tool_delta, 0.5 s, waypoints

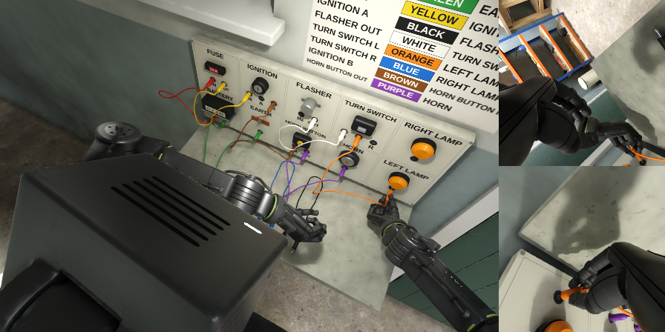R 373 794 398, 31 2 95, -31 95 8, 3, tips 11 30 105, 20 45 106, 5 47 105, -9 36 47, -18 35 42. L 154 708 301, 81 39 43, -33 -30 90, 21, tips 12 -22 105, 20 -56 106, 6 -56 105, -8 -34 55, -18 -33 50. Base. Camera 868, -1 84 54, 100 1 0

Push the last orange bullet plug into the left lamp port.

R501500505500500500497t503515495i498492497m500493497r500500500l500500500 L500500500500500500501t500501500i500500500m500500500r500500500l500500500
